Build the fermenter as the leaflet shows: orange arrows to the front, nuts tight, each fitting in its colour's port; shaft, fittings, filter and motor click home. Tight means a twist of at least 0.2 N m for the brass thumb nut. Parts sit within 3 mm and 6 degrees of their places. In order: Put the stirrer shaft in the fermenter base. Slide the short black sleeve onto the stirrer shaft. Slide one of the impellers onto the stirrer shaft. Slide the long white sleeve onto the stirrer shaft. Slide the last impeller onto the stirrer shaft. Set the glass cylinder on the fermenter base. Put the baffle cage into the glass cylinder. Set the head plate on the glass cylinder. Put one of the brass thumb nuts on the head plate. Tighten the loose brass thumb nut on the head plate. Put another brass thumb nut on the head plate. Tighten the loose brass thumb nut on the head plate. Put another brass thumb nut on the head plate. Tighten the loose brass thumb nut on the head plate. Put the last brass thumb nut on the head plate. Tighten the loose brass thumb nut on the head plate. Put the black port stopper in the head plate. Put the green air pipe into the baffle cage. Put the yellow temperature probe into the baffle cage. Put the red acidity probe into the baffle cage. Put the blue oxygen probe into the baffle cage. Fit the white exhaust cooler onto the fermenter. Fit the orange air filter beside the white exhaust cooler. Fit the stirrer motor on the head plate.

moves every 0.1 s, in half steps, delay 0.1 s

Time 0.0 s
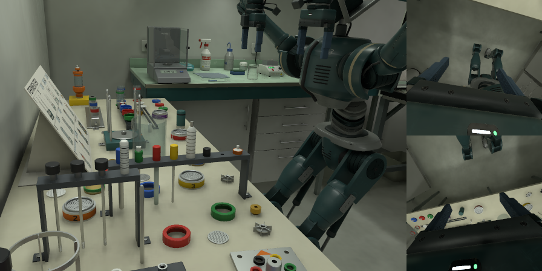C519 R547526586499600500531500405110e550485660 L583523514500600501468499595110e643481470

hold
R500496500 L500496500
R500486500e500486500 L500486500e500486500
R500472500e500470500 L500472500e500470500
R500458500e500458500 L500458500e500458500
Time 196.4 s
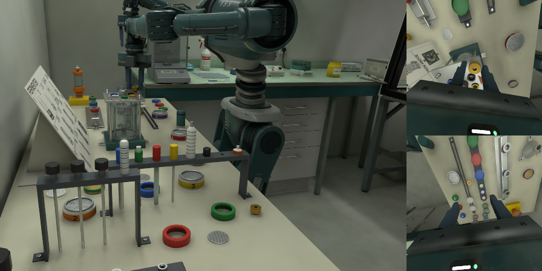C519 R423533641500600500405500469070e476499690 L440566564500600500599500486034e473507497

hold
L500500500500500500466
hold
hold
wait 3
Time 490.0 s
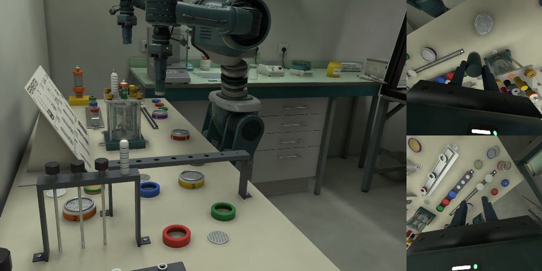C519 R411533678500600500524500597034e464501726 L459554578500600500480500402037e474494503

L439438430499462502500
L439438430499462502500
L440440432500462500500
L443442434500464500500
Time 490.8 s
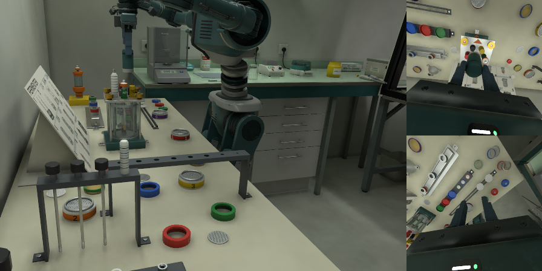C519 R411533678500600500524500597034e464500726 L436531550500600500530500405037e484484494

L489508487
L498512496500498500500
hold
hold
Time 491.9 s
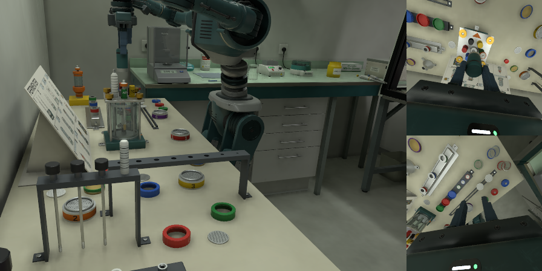C519 R411533678500600500524500597034e464500726 L434534548500600500535500406037e484487494

L499554502
L502548501499500502500
L502538501
L500530500
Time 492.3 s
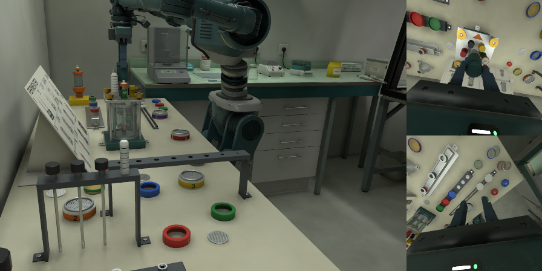C519 R411533678500600500524500597034e464500726 L434545548500600500535500406037e484492493

L500522500
L500512500
hold
hold
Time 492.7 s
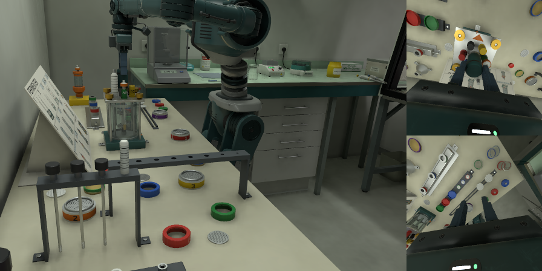C519 R411533678500600500524500597034e464500726 L434549548500600500535500406037e483493493

hold
L500506500
L500516500
L500522500
L500522500
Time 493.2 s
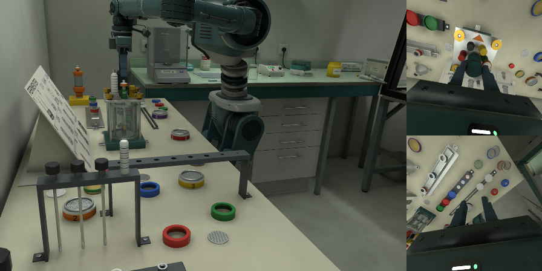C519 R411533678500600500524500597034e464500726 L434551548500600500535500406037e483494493

L500530500
L498538499501500498500
L498538499
hold
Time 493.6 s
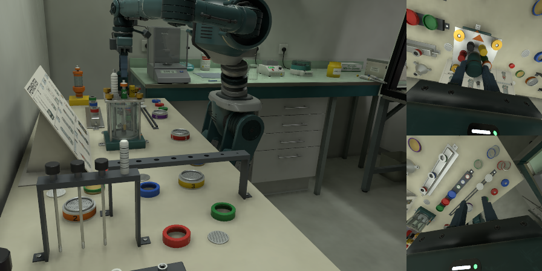C519 R412533678499600500523500597034e464500726 L434551548498600500535500406037e484495493

hold
hold
L500542500
L499546502
L499546502
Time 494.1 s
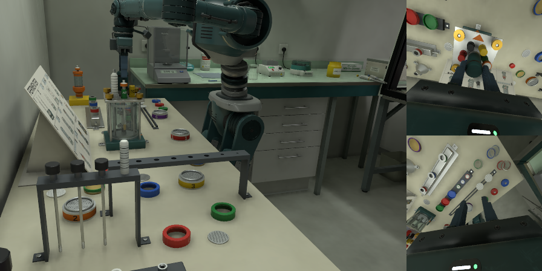C519 R412533678499600500524500597034e464500726 L434552548498600499535500407037e484495493

hold
hold
hold
L500528500
L500514500
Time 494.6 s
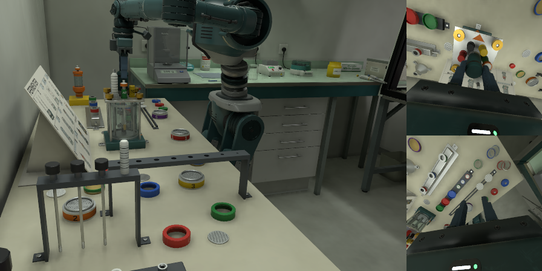C519 R412533678499600500524500597034e464500726 L434552548498600499535500406037e484495493

L499504502
L499496502
L499494502
hold
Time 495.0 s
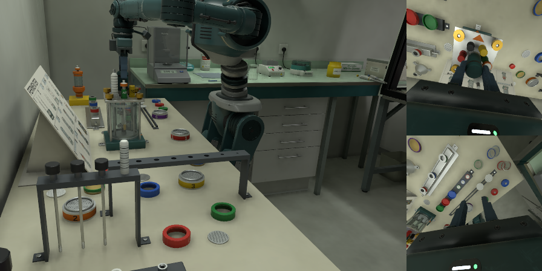C519 R411533678500600500524500597034e463501726 L434552548499600500535500406037e484495493

hold
L499498502501500498510
L499498502501500498506
L500502500
L501498498
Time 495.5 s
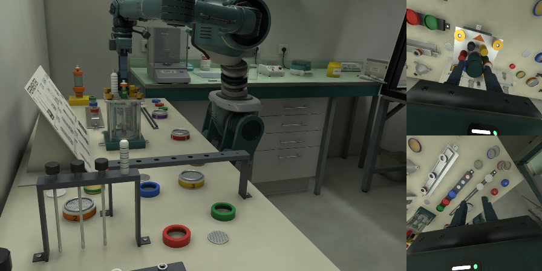C519 R411533678500600500524500597034e464500726 L433551548499600500535500406043e483495493

L501478498
L502452497499500502500
L509444484498496503500
L521452468499492502500e531470479
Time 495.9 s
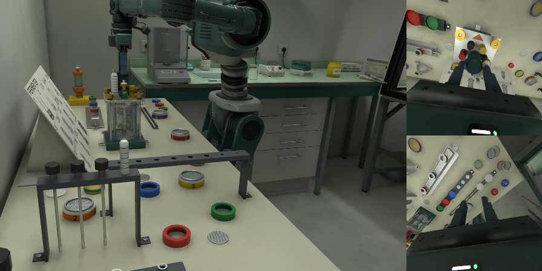C519 R411533678500600500524500597034e464500726 L434545548499600500535500406043e485491492

L535468444500488500500
L549482424501486498500
L556490412499484497500
L557492411498482499500
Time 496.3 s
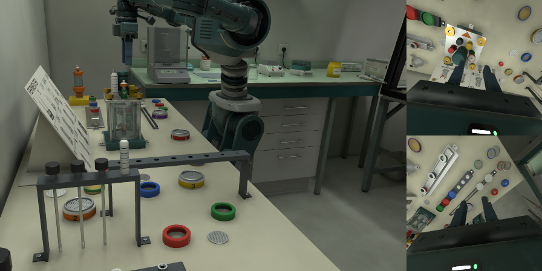C519 R411533678500600500524500597034e464500726 L442539535499600500544501410043e499489482

L556494412500482500500
L556494412500482500500
L557494411498482499500
L557492411499482497500
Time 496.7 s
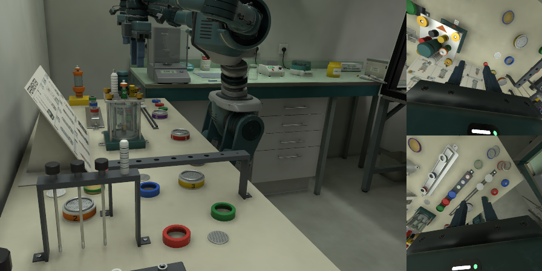C519 R411533678500600500524500597034e464500726 L454537516499600500555500417043e519492474

L556492412501482498500
L554494411500482500500
L554494411498482499500
L555492414498482499500
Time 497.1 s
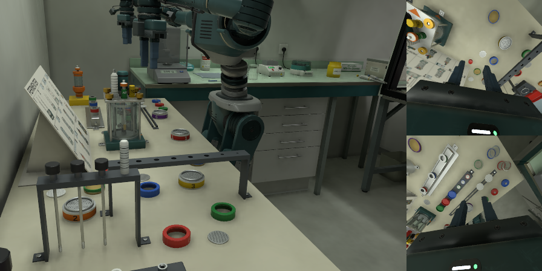C519 R411533678500600500524500597034e464500726 L466536497499600500566501425043e537496472

L550492423498484499500
L540494435500488500500
L530496453501490498500
L520498465
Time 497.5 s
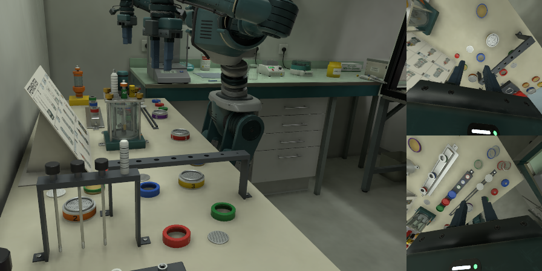C519 R411533678500600500524500597034e464500726 L476534482499600500573501432043e549498473

L510500483498496499500
hold
L500500500
L500500500
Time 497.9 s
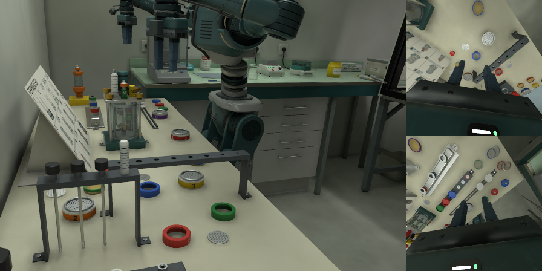C519 R411533678500600500524500597034e464500726 L478534479500600500575500434043e550499473

hold
hold
hold
hold
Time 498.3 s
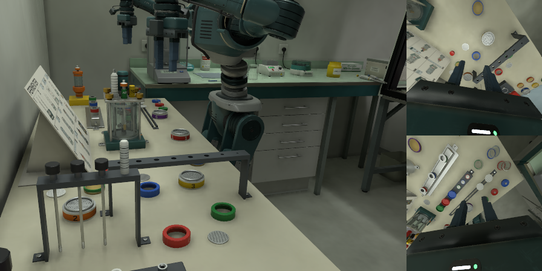C519 R411533678500600500524500597034e464500726 L479534479500600499575500434043e550499473

hold
hold
hold
hold
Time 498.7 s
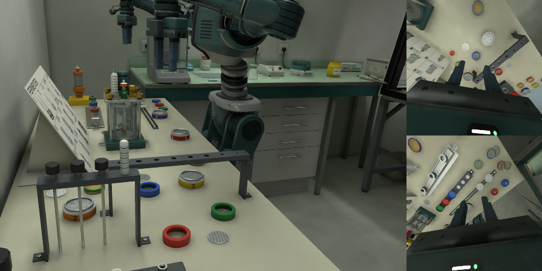C519 R411533678500600500524500597034e464500726 L478534479500600499575500434043e550499473

done
